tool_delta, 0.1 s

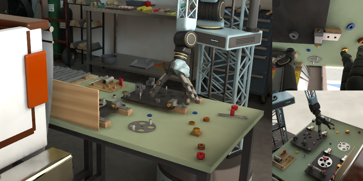R 168 596 1711, -25 89 -38, 85 1 -53, 152, tips 0 -91 177, 30 124 157, 0 90 179, -30 124 157. Base. Camera 674, 1 32 95, 100 -2 0

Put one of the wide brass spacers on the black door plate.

R500501500t500500499i500500501m500499499r500500500
